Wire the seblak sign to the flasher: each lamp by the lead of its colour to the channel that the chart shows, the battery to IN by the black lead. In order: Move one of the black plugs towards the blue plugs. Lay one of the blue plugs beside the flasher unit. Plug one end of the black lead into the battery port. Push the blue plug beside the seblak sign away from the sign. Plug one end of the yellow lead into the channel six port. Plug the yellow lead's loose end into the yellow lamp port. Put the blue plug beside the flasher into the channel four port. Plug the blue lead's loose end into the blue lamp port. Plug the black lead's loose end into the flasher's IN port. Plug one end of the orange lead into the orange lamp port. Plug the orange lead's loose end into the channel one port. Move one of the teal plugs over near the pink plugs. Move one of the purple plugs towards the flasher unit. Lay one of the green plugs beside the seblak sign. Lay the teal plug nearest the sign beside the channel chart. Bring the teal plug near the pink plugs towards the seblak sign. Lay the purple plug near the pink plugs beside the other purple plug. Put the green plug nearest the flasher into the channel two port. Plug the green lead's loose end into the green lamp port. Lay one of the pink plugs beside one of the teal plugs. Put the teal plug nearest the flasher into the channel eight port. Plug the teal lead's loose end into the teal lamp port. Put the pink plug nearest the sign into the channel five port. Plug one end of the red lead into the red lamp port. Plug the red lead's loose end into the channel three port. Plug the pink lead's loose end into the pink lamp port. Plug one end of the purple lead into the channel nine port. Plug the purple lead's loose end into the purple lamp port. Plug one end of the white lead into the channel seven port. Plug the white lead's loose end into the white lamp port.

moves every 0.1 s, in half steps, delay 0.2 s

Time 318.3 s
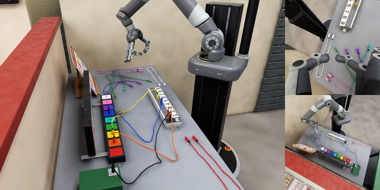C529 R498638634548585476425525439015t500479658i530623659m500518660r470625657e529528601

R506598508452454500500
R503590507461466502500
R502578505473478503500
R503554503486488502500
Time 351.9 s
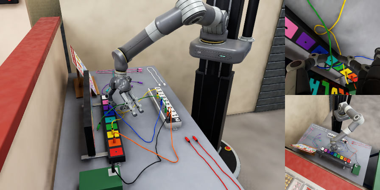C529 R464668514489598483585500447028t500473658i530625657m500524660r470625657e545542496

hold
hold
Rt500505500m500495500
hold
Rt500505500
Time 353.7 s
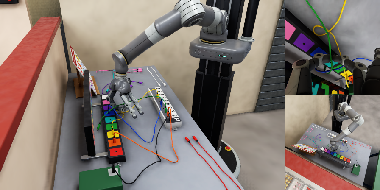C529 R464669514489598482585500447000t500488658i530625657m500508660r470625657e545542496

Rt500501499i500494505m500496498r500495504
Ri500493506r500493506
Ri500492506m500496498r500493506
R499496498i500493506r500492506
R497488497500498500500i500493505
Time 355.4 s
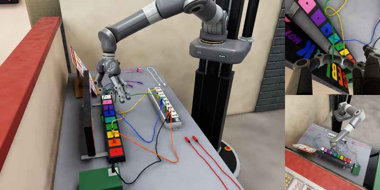C529 R452636503491598481590500457000t500488657i530599675m500506659r470599674e548528501

R497432499500492500500i500497501r500498500
R502432505500494500500
R505432511500494500500r500498500
R508438512499494498500r500499501
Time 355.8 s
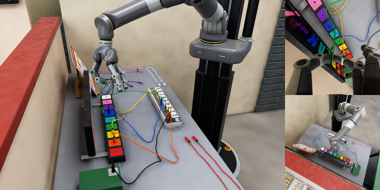C529 R452620503492598481593501462000t500488657i530595676m500506659r470596676e550520504

R508452512499496498500
R504468509500498500500
R502484504502498499500
R502494499
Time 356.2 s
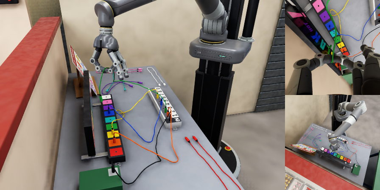C529 R453609505492598480594500465000t500488657i530595676m500506659r470595676e553513508

R500500500
R500500500
hold
hold
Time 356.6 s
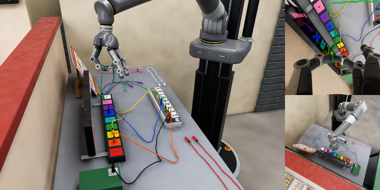C529 R453609505493598481594500466000t500488657i530595676m500506659r470595677e553513508

hold
hold
hold
hold
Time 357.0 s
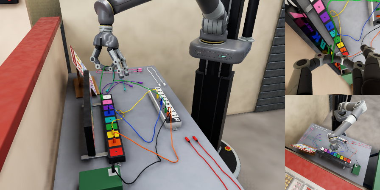C529 R453609505493598481594500466000t500488657i530595676m500506659r470595677e553513508

hold
hold
hold
hold
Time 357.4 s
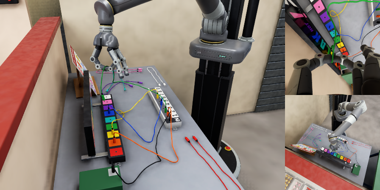C529 R453609505493598481594500466000t500488657i530595676m500506659r470595677e553513508

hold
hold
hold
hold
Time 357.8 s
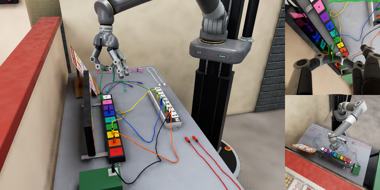C529 R453609505493598481594500466000t500488657i530595676m500506659r470595677e553513508

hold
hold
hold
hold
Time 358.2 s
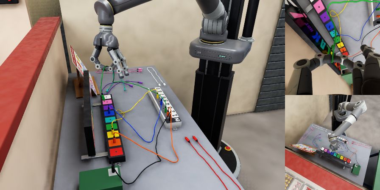C529 R453609505493598481594500466000t500488657i530595676m500506659r470595677e553513508

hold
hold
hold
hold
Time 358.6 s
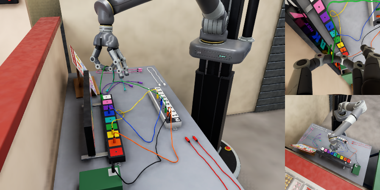C529 R453609505493598481594500466000t500488657i530595676m500506659r470595677e553513508

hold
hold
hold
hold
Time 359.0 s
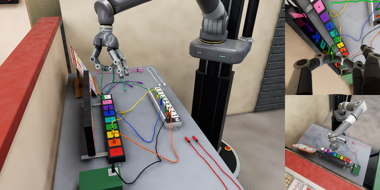C529 R453609505493598481594500466000t500488657i530595676m500506659r470595677e553513508

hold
R502500510498502501500
R507500521498504501500
R512500536500506500500
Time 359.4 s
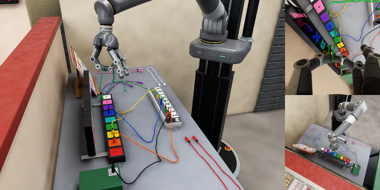C529 R454609506493598480594500465000t500488657i530595676m500506659r470595677e553513508

R517502547500508500500
R520504559500510500500
R521504567502512499500
R522504569502512499500
